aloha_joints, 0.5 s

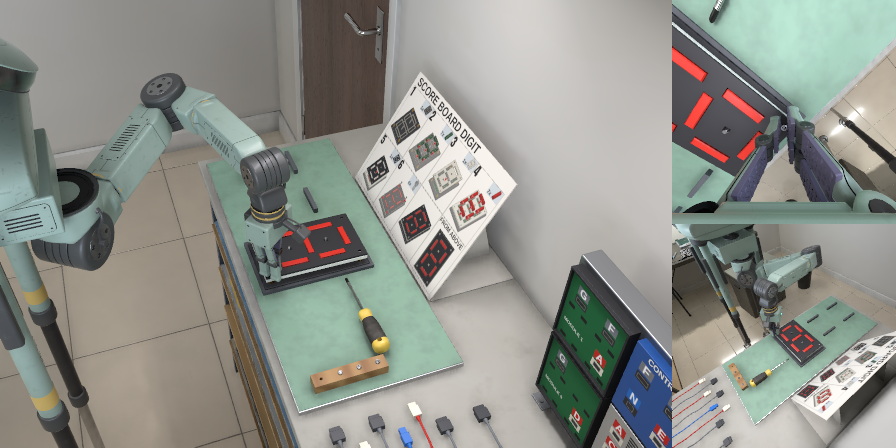R joints -54 100 75 129 73 95 -27, 573 -76 66, 0 0 -100, -77 -64 0, 7. Torso joints 617. Base. Camera 333 -1082 1115, 26 69 -67, 94 -34 0
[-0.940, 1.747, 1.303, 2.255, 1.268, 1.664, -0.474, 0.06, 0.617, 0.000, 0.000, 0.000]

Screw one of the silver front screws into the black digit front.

[-0.937, 1.704, 1.285, 2.278, 1.286, 1.694, 0.720, 0.00, 0.619, 0.000, 0.000, 0.000]
